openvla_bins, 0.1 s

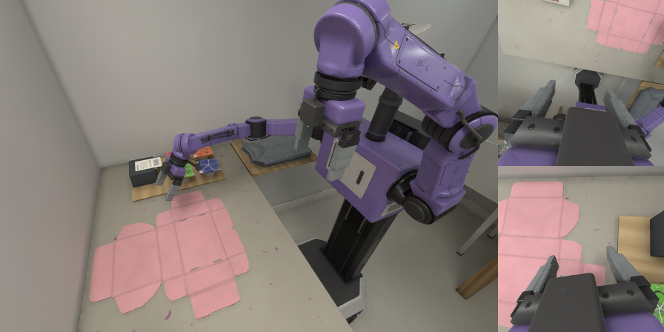R -334 94 898, -48 85 22, -60 -50 63, 94. L 130 -17 434, -3 79 61, -39 -57 72, 94. Base. Camera 1562, 3 -79 -61

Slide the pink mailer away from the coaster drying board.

128 128 128 128 128 128 255 126 130 129 128 129 127 255 128 128 128
